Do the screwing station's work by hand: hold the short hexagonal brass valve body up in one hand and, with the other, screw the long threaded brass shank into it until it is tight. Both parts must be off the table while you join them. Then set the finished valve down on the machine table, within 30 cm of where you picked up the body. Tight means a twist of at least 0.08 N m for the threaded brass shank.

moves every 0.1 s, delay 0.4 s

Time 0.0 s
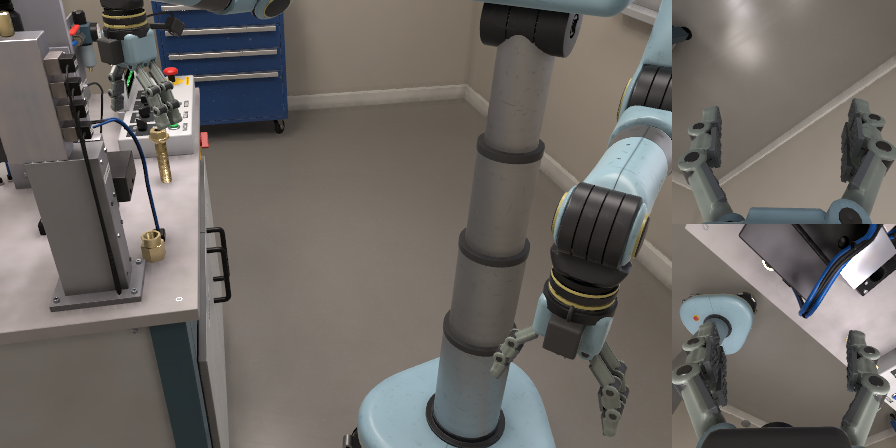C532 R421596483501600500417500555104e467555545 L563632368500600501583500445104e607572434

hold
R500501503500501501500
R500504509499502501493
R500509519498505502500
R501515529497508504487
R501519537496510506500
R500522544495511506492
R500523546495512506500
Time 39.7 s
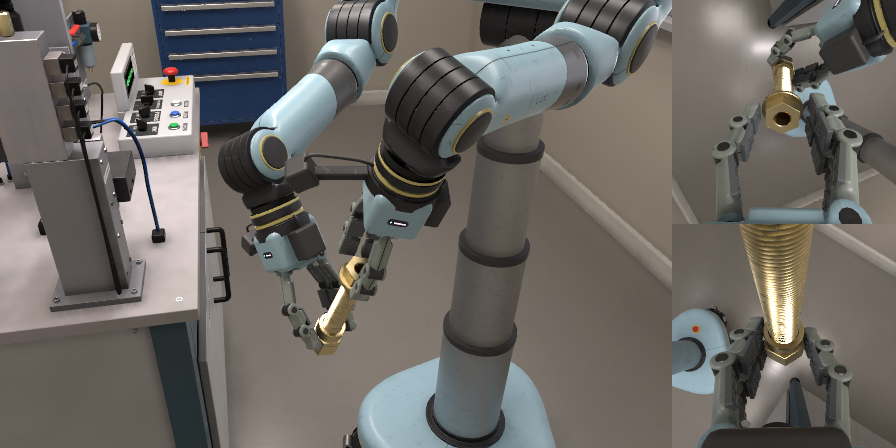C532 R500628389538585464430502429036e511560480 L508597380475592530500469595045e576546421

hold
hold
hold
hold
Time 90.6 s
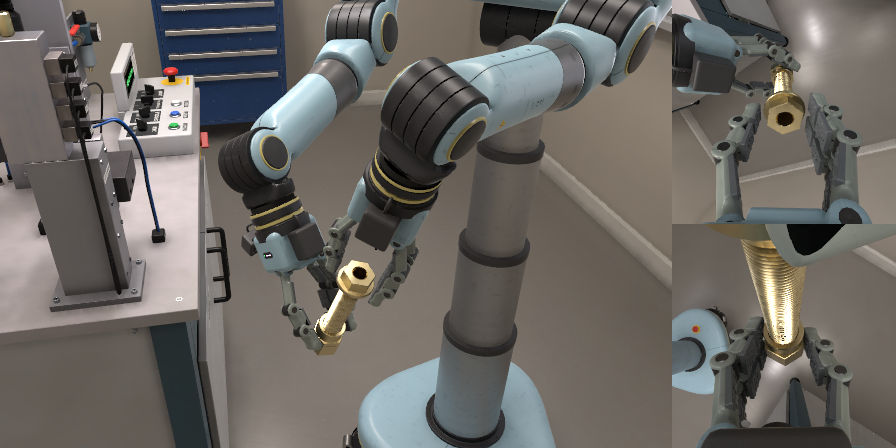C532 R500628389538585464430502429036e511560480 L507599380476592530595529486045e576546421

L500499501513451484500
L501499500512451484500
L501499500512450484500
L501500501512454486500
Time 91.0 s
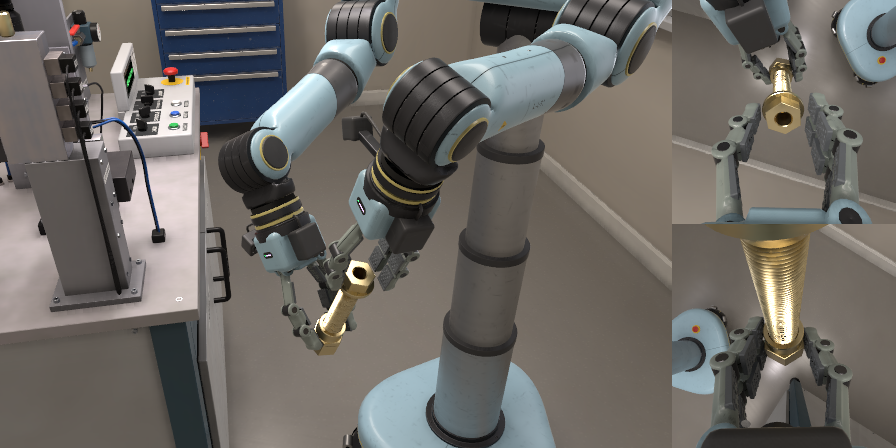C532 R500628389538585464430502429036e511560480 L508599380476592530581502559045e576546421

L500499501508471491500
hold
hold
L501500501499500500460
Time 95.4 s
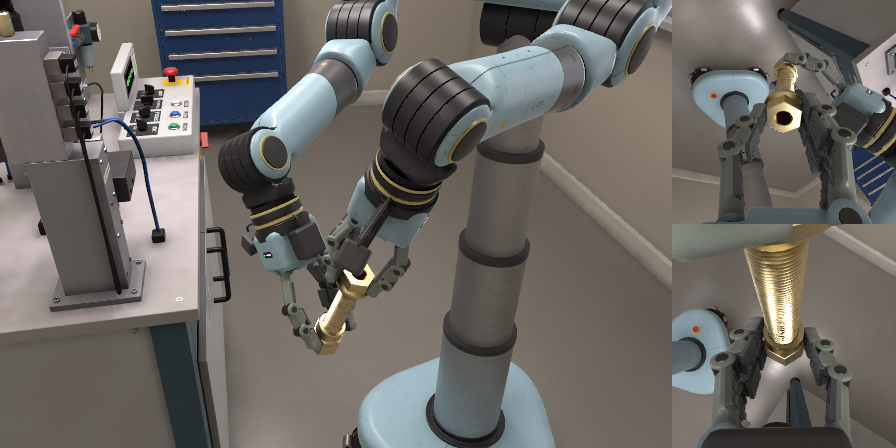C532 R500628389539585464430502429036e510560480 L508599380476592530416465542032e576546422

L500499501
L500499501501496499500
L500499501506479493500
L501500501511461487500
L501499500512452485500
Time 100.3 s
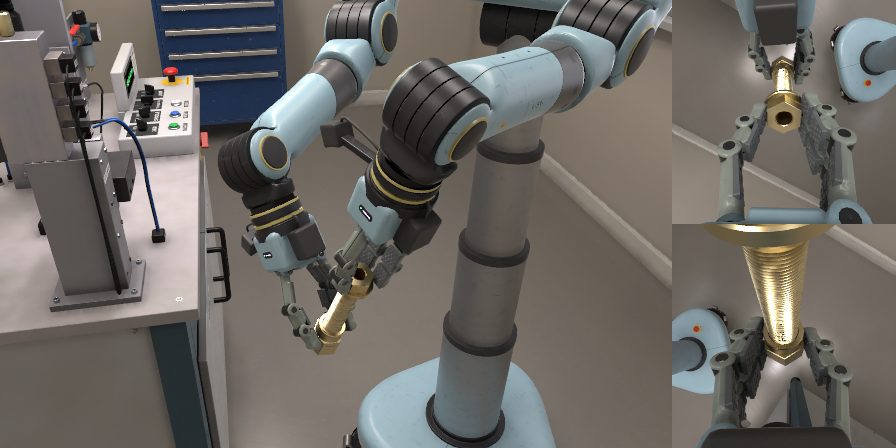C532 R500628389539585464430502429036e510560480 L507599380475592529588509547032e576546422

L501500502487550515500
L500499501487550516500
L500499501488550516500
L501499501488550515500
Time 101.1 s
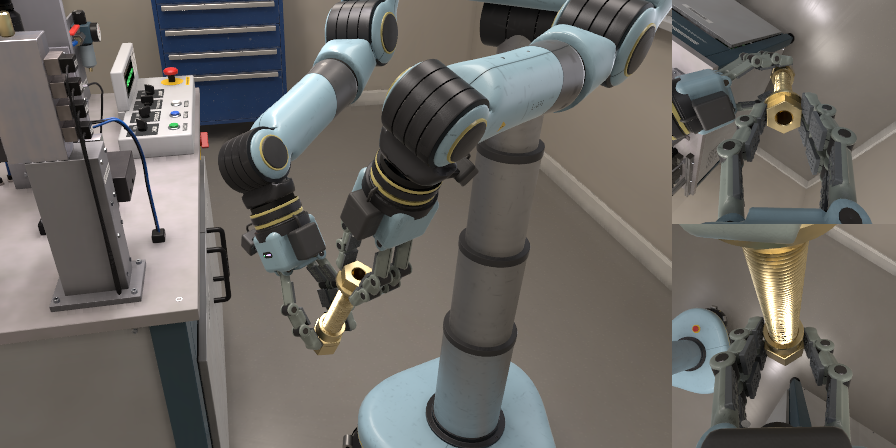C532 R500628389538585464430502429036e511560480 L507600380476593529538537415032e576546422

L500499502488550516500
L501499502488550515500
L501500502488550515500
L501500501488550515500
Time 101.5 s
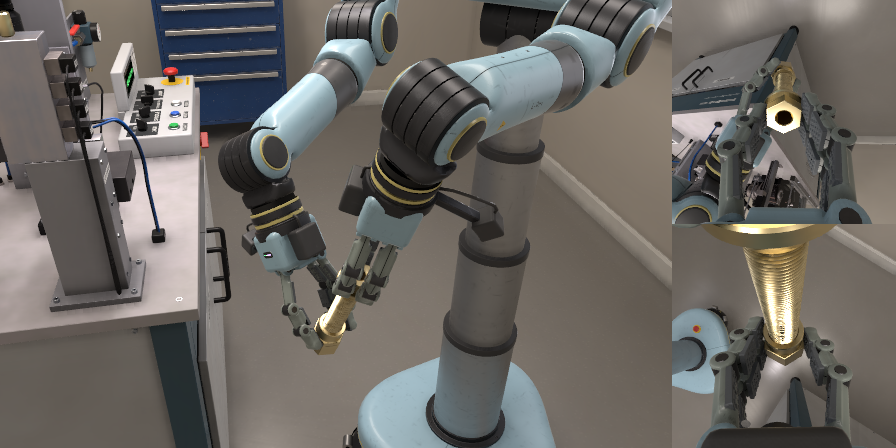C532 R500628389539585464430502429036e510560480 L507600380475593529462518409032e576546422

L501500501488550515500
L501499501488550515500
L501499501487550515500
L501499502488546514500
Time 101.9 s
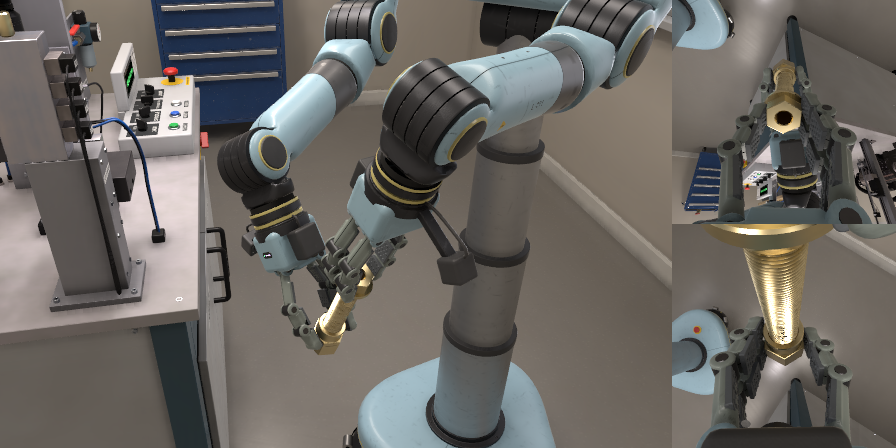C532 R500628389539585464430502429036e510560480 L507600380475592529409488460032e576546422

L501500502493529509500
L501500501498511503500
hold
hold
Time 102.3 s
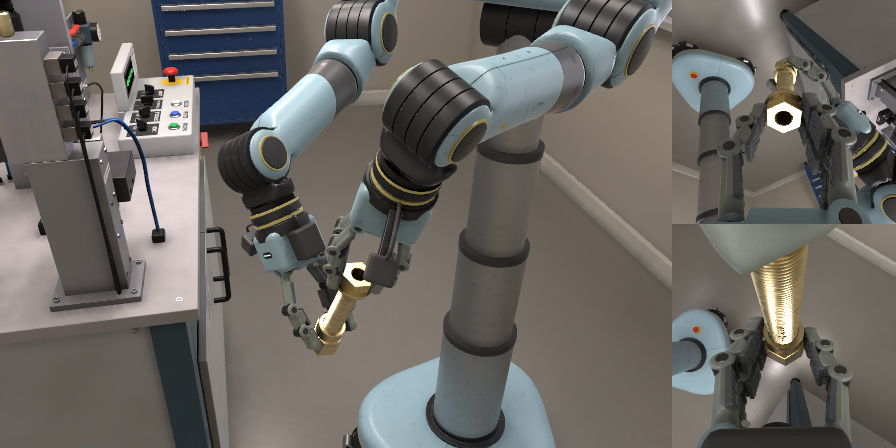C532 R500628389539585464430502429036e510560480 L507600380475592529412466533032e576546422

L501499501500500500513
hold
hold
L500499501
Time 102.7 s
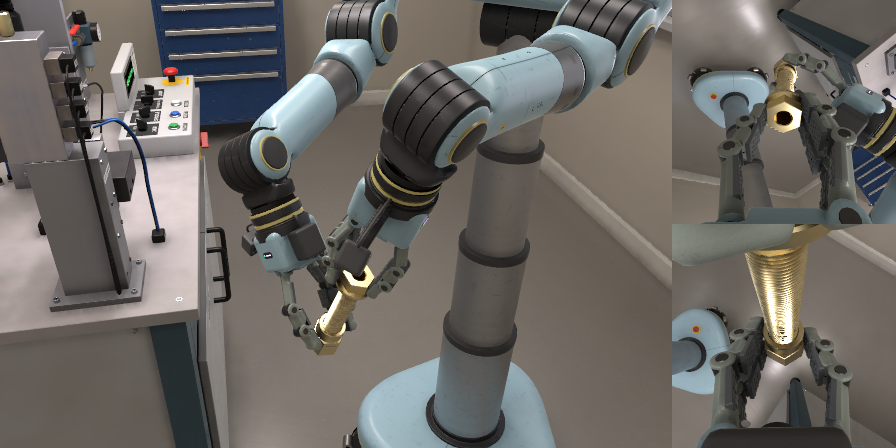C532 R500628389539585464430502429036e510560480 L507600380475592529416464542032e576546422

L500499501501497498500
L500499501506480493500
L500499501511461488500
L501499500512452485500
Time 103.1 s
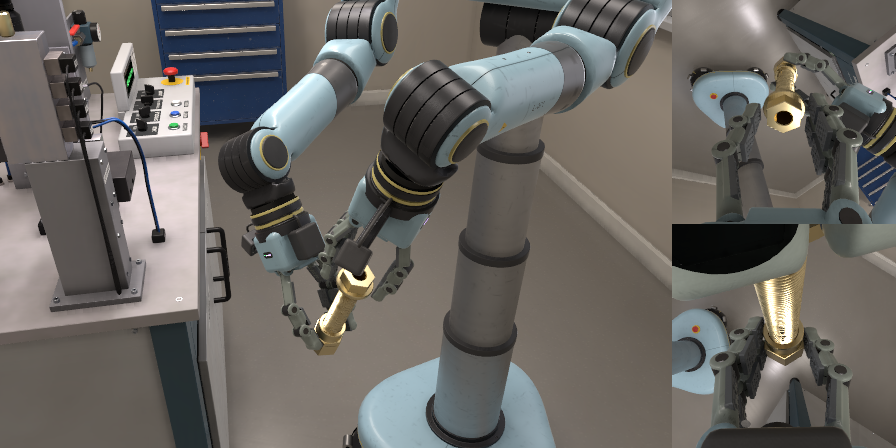C532 R500628389538585464430502429036e511560480 L508600380475592529416464542045e576546422

L501499500513450484500
L501499501513450484500
L501500501513450484500
L500500501513451484500
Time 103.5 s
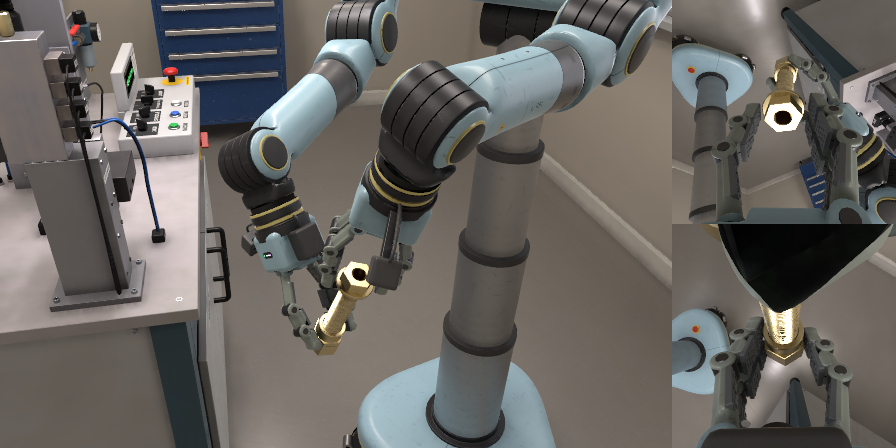C532 R500628389538585464430502429036e511560480 L507600380476592530403477493045e576546422

L500499501513451484500
L500498501513450484500
L501499501513450484500
L501500501513451484500
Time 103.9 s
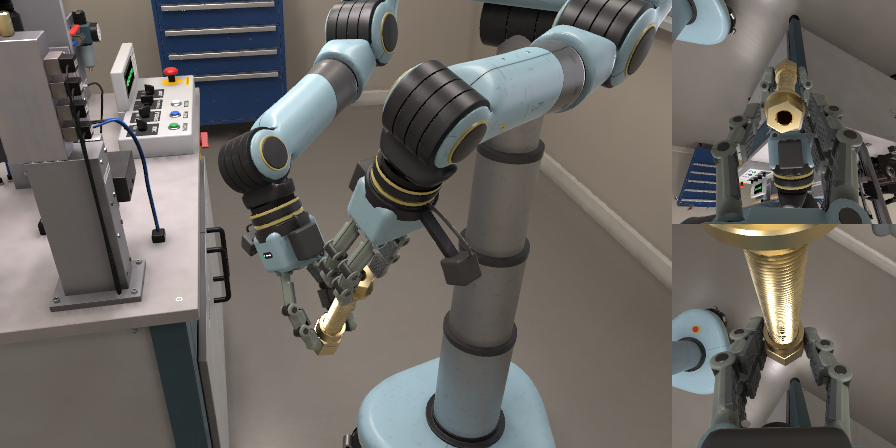C532 R500628389538585464430502429036e511560480 L507600380476592530433506426045e576546421

L501500501513451485500
L500499500513450485500
L500499501513450484500
L500499501513451484500
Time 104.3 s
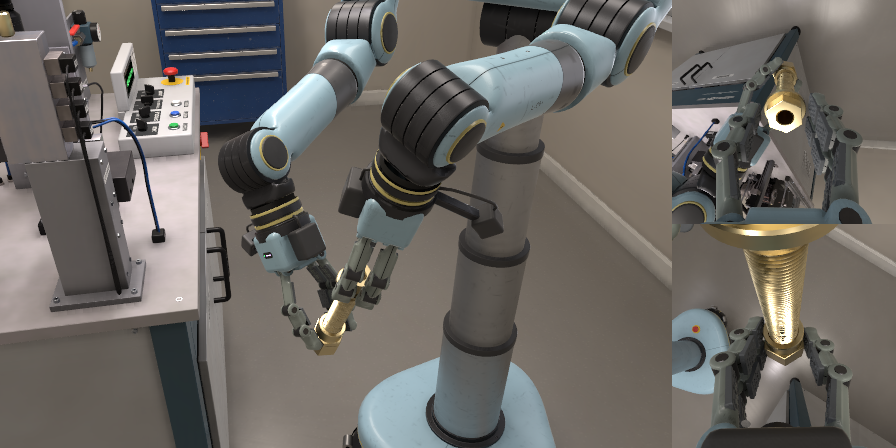C532 R500628389538585464430502429036e511560480 L508600381476592530504532405045e576546421

L501499501513451484500
L501499500513451484500
L501499500513450484500
L500499501513450484500
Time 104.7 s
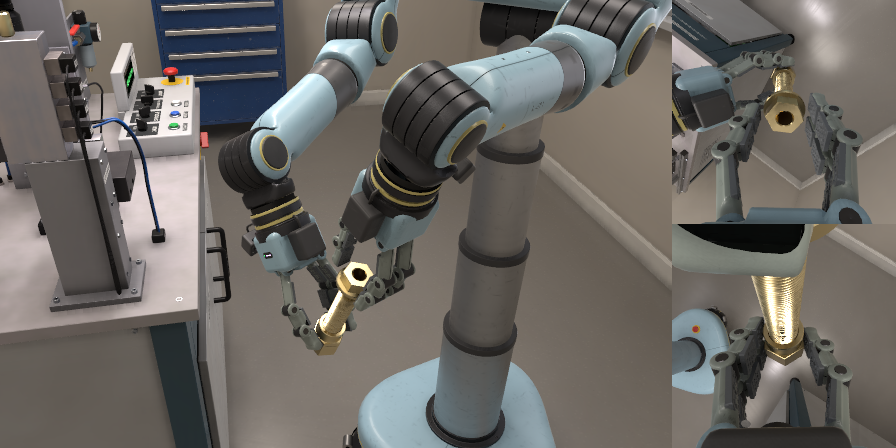C532 R500628389538585464430502429036e511560480 L507600381476592530572538442045e576546422

L500500501513451485500
L500499501512451485500
L501499501513450484500
L501499501513450484500
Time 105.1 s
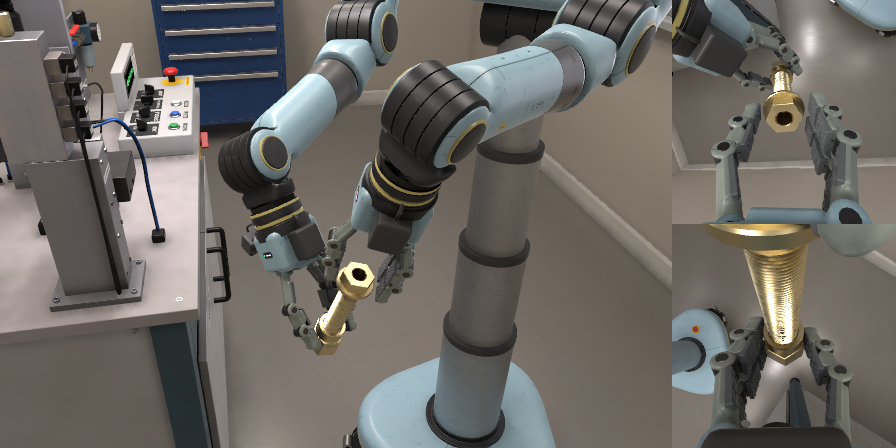C532 R500628389538585464430502429036e511560480 L508600380476592530597520515045e576546421

L501500500513451484500
L500500501513451484500
L500499501512454485500
L500499501507471491500
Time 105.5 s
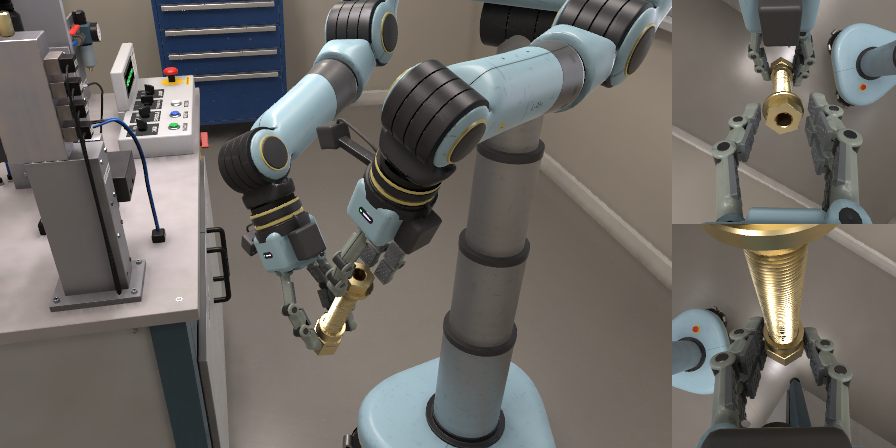C532 R500628389538585464430502429036e511560480 L507600380476592530561491578045e576546422

L501499501502489497500
hold
L501499500500501500460
L500499500500501500460
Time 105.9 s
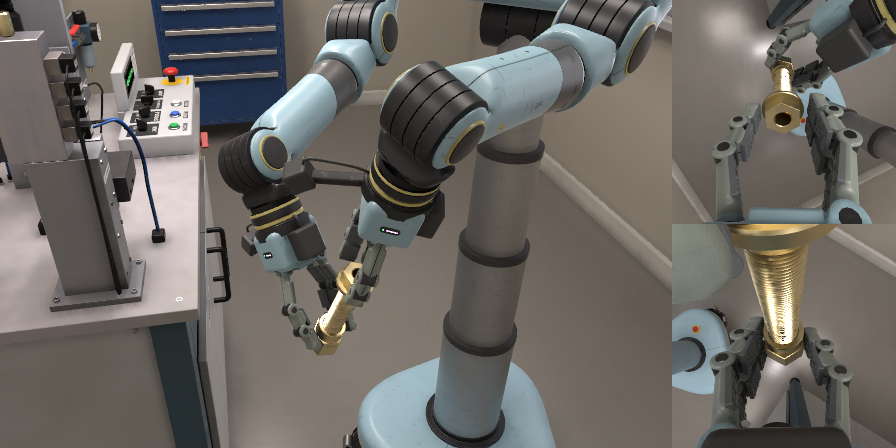C532 R500628389538585464430502429036e511560480 L507600380476592530502470595045e576545421

L500499500500500500460
L501499501500500500465
hold
hold
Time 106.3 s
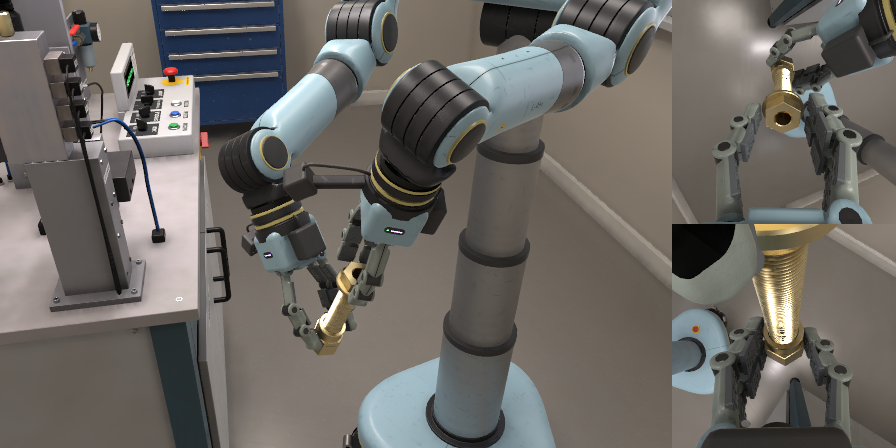C532 R500628389538585464430502429036e511560480 L507600380476592530500469595035e576545421

hold
hold
L500499501495521507500
L500499501489541514500
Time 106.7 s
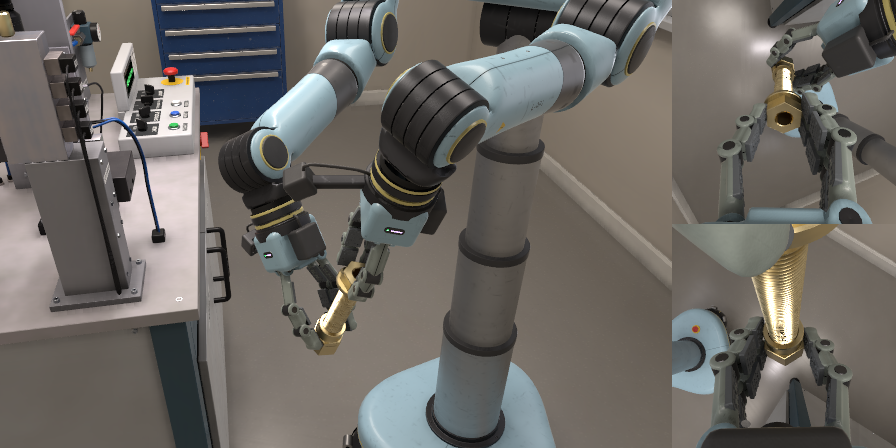C532 R500628389538585464430501429036e511560480 L508600380476592530500469595032e576546421

L500499501487549516500
L501499501488550516500
L501499502488550516500
L501499501488550516500
L501499502488550515500
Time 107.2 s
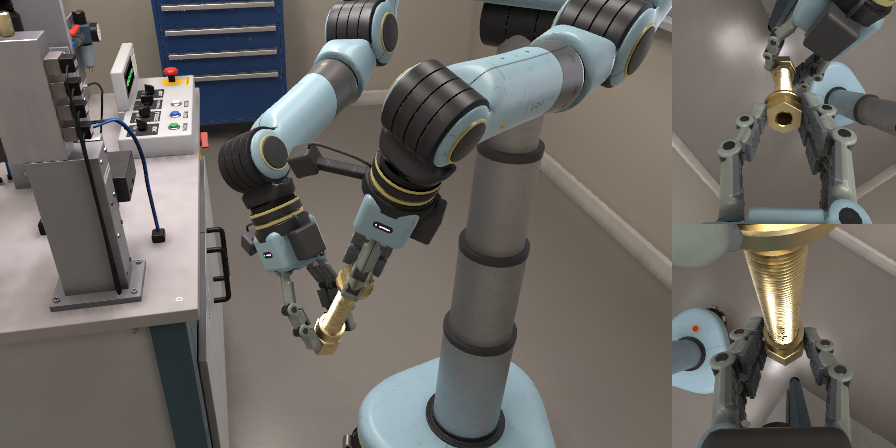C532 R500628389538585464430502429036e511560480 L507600380476593529549486586032e576546422

L500499501488550515500
L500499501488550515500
L501499501487550515500
L501499501487549516500
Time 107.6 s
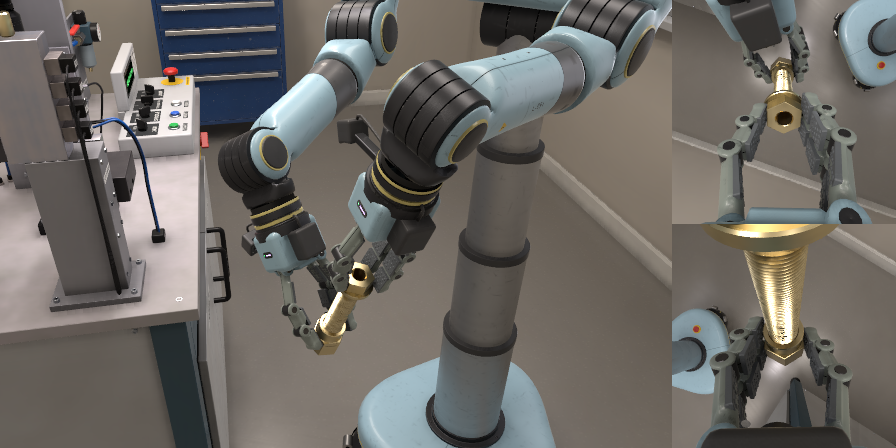C532 R500628389539585464430502429036e510560480 L507600380475592529594516530032e576546422

L501499502488549516500
L501499502488550515500
L500499501487550515500
L500499501488550516500
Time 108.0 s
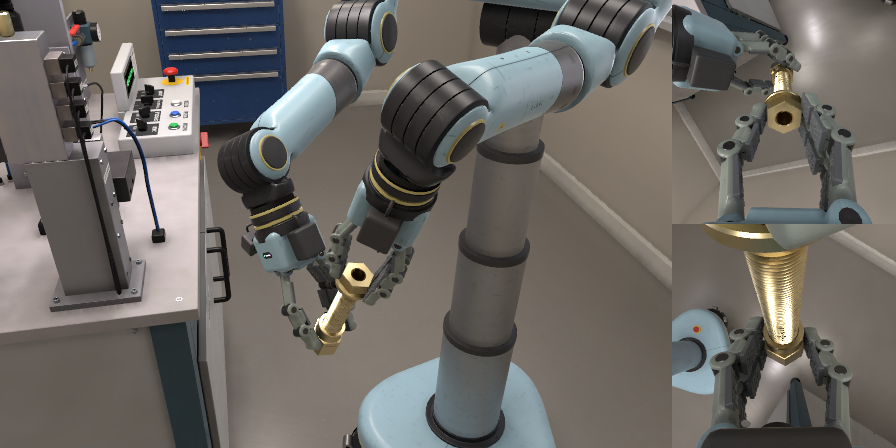C532 R500628389538585464430502429036e510560480 L507600380475592529582536455032e576546422

L501499501488550516500
L501499501488550516500
L501499502488550516500
L500499502488550516500
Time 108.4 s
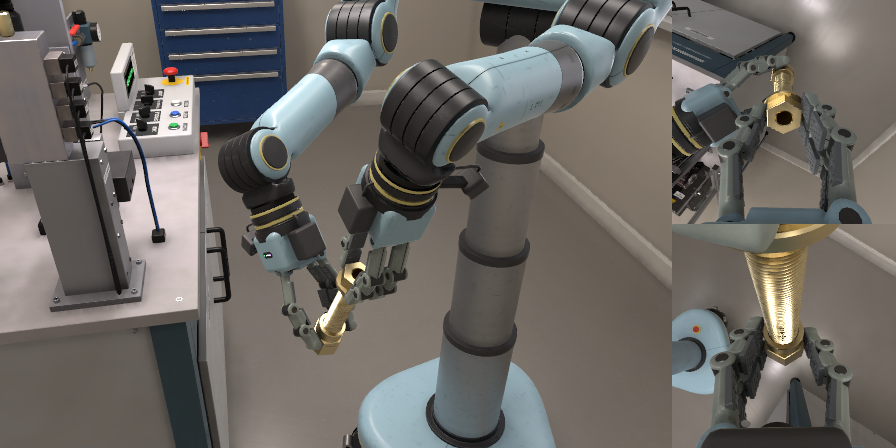C532 R500628389538585464430502429036e510560480 L507600380476593529519534408032e576546422

L500500502488550515500
L501500502488550515500
L501499502488550515500
L502499502488550515500
